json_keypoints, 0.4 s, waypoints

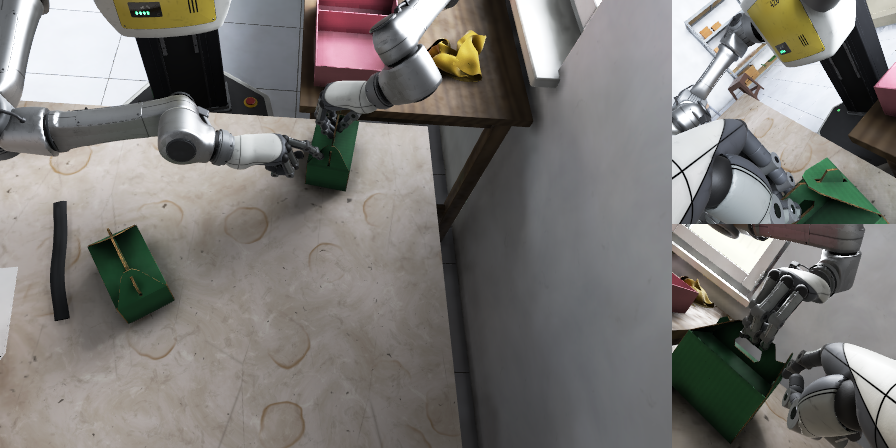R 580 200 81, 7 47 -88, 14 87 47, 0, tips 27 85 101, 30 118 131, 5 44 71, -11 41 64. L 510 309 120, -2 -8 -100, 49 87 -8, 0, tips 17 -42 134, 24 -57 136, 6 -55 134, -11 -53 132. Base. Camera 1163 76 944, -45 19 -87, 23 97 9
{"right": {"points": [571.4, 144.2, 186.5, 579.0, 191.4, 76.0, 581.7, 208.9, 85.4], "thumb": [27.3, 85.4, 101.4], "index": [30.5, 117.9, 130.8], "middle": [5.4, 43.5, 70.8], "ring": [-10.5, 40.8, 63.6]}, "left": {"points": [512.4, 318.4, 240.1, 515.3, 317.5, 119.7, 505.4, 300.2, 121.2], "thumb": [17.1, -42.1, 134.3], "index": [24.2, -56.5, 136.0], "middle": [6.3, -55.2, 134.0], "ring": [-11.0, -53.3, 131.7]}, "base": [0.0, 0.0, 0.000]}

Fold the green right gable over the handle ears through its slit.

{"right": {"points": [558.7, 149.9, 183.2, 566.1, 197.2, 72.7, 568.8, 214.7, 82.1], "thumb": [26.9, 85.5, 102.4], "index": [31.4, 117.9, 131.8], "middle": [5.7, 43.2, 70.1], "ring": [-10.5, 40.8, 63.5]}, "left": {"points": [512.7, 318.4, 239.1, 515.5, 317.6, 118.7, 505.6, 300.2, 120.3], "thumb": [17.1, -63.0, 126.2], "index": [21.7, -42.2, 130.0], "middle": [6.4, -51.9, 132.8], "ring": [-11.6, -49.6, 129.7]}, "base": [0.1, 0.0, 0.000]}
